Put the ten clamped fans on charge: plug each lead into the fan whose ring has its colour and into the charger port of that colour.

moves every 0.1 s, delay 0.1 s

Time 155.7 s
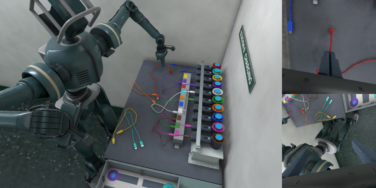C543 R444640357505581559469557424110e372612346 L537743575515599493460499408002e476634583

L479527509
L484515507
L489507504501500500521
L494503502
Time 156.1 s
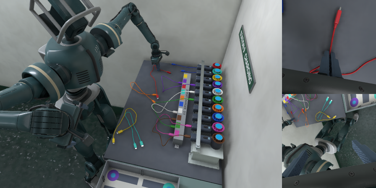C543 R444640357505581559469557424110e372612346 L529754579516599493459500409009e479637583

hold
hold
L501498500
L504490498499500498500
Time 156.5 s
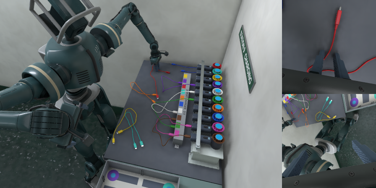C543 R444640357505581559469557424110e372612346 L529754579516599493460500409023e479637583

L510481496498500496500
L524478489497500494500
L536479485497500492500
L532486486497500493500
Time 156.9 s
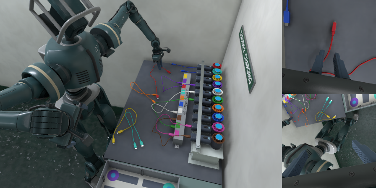C543 R444640357505581559469557424110e372612346 L538745575524596490460500409023e476635583

L522492491498500496500
L511496495499500498500
hold
hold
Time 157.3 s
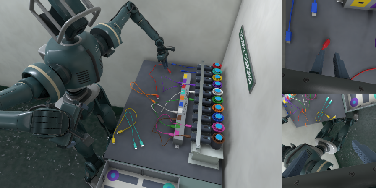C543 R444640357505581559469557424110e372612346 L544743572528595488460500409023e477636583

hold
hold
hold
L499501500
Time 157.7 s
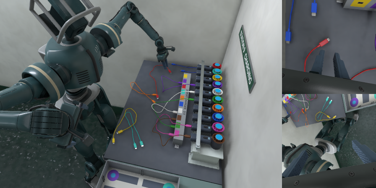C543 R444640357505581559469557424110e372612346 L544743572528595488460500409023e477636583

hold
hold
hold
L503500501500506501500
L506500503501513503500
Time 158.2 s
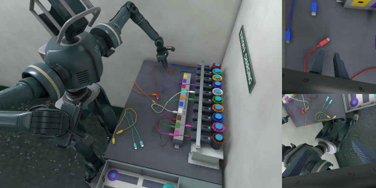C543 R444640357505581559469557424110e372612346 L544743572528595488459500409023e477636583

L511502505504524505500
L514505507506534507500
L514507506508539507500
L511509505508538506500
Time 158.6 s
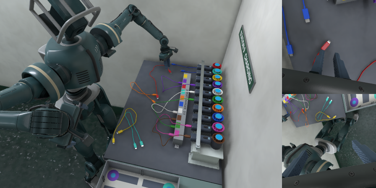C543 R444640357505581559469557424110e372612346 L548744574516597485431500427023e482641582

L508507504507529504500
L505504503505518502500
L502502502503509501500
hold
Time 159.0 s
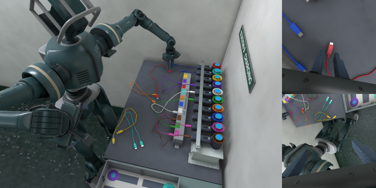C543 R444640357505581559469557424110e372612346 L552747576504599490406500465023e490647578

hold
hold
L500506497
L500513495501500500500
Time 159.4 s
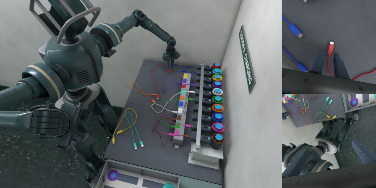C543 R444640357505581559469557424110e372612346 L552748576503600491406500466023e491647577

L500516495
L500515496501499501500
L500511498
L500507499500500500477
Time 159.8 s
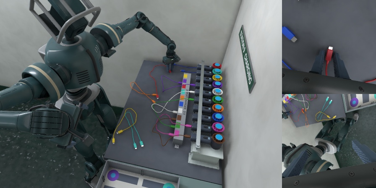C543 R444640357505581559469557424110e372612346 L552754574503600492406500465023e493649576

hold
hold
hold
hold
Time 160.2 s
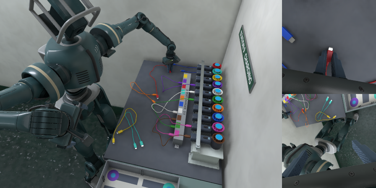C543 R444640357505581559469557424110e372612346 L552755574503600492406500466012e494650575

hold
L501495500
L502486500500499500500
L505471498499494500500
L510459494498487499500
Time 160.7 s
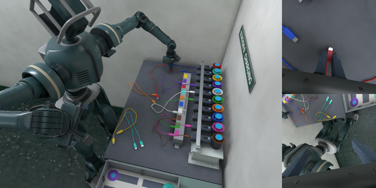C543 R445640357505581559469557424110e372612346 L553748573503600492407500462012e491647577

L520457487497475498500
L531460481496464497500
L538468476495458496500
L542475473495457495500
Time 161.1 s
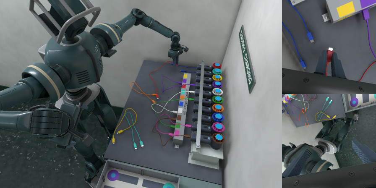C543 R444640357505581559469557424110e372612346 L565731566512599490436500423012e490645578

L543482473497463495500
L542489475498471496500
L536500482499483498500
L529507490499493499500
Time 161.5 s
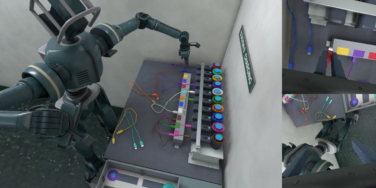C543 R444640357505581559469557424110e372612346 L582727555521598495474500403012e500650571

L520507495e517506485
L512504497
L506500499
hold
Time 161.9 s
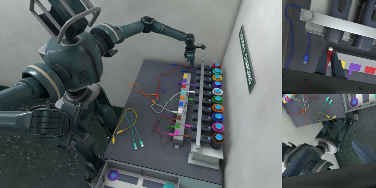C543 R444640357505581559469557424110e372613346 L589729554522597494475500403012e505652566

hold
hold
hold
L504500499
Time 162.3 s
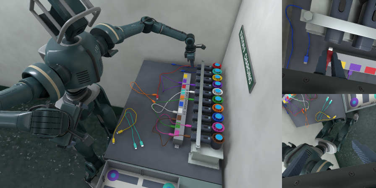C543 R444640357505581559469557424110e372612346 L589729554522597494475500403012e505652566

L507499498
L507499498
L504499499
L504500499
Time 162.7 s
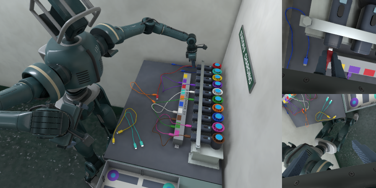C543 R444640357505581559469557424110e372612346 L591728553522597494475500403012e507653564

L505500498
L507500498500500499500
L509501498
L509501497
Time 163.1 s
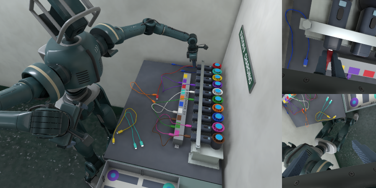C543 R444640357505581559469557424110e372612346 L592728553521598495475500403012e508654562

L508501498500500498500
L507501498
hold
hold
L503500499499500499500
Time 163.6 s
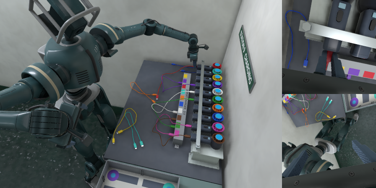C543 R444640357505581559469558424110e372612346 L593728553521598495475500403012e509654561

L499500500
L499500500500500500500
hold
hold
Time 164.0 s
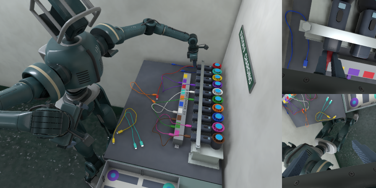C543 R444640357505581559469557424110e372613346 L593728552522598495475500403012e509654562

hold
L499500499500500500510
L499500499500500500507
hold
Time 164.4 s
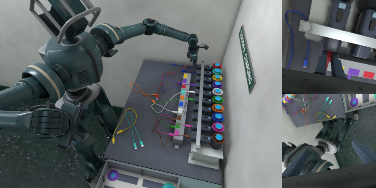C543 R445640357505581559469557424110e372613346 L593728552522597495475500403016e509654562

hold
L498496500500500500506
L493488499
L481484491500504500500
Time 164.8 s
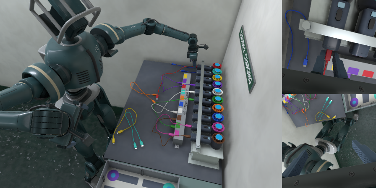C543 R445640357505581559469557424110e372612346 L592727552522598495475500403024e508654562

L465485479500511500500
L453491468500520500500
L446500460500530500500
L443506456500537500500
